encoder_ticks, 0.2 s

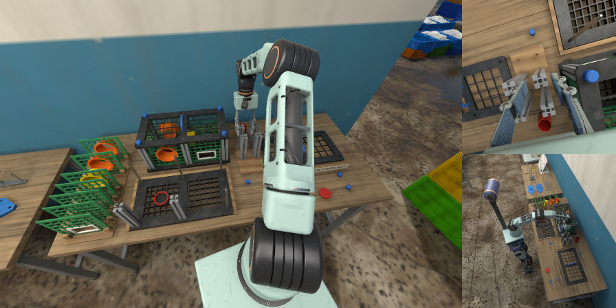R joints 28 55 21 68 -19 71 4, 581 -176 220, -17 3 -98, 18 98 0, 52. Torso joints 446. Base. Head -20 50. Camera -8 109 817, 60 -22 -77, -34 -94 0
2371,2675,2282,2817,1837,2852,2092,52,446,0,0,2048,1821,2618

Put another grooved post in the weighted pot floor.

2370,2672,2282,2823,1836,2846,2094,52,445,0,0,2048,1821,2618
